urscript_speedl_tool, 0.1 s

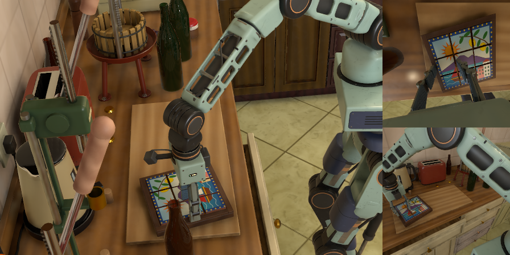R -77 1041 1015, -2 100 8, -28 -9 96, 62. Base. Camera 1100, -4 62 78, 100 7 0

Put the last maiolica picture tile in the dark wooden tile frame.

speedl(in_tool([0.000, 0.000, 0.000, 0.00, 0.00, 0.00]), a=5)
rq_move(132)
set_base([0.000, 0.000, 0.00])
